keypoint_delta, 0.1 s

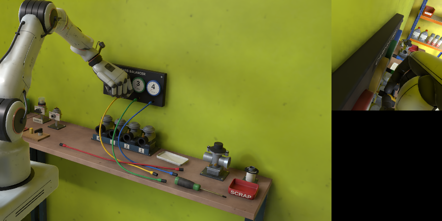R -167 506 1648, 14 94 30, 90 0 -43, 0, tips 23 53 154, 26 78 157, 9 64 89, -15 61 79, -31 60 72. Base. Camera 724, 2 32 95, 100 -7 0

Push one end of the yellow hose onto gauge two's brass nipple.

R501500504497500501505500498t505523487i505477484m500500500r500501500l501499500 B500500500
